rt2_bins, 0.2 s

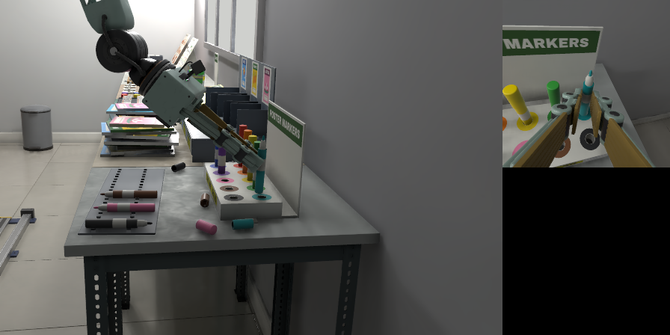R 1016 -373 118, 76 -24 -60, -29 -96 0, 16. Base. Camera 823 -1379 388, 18 94 -27, 98 -18 4

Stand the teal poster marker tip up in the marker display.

0 130 126 127 127 125 128 255 128 128 128
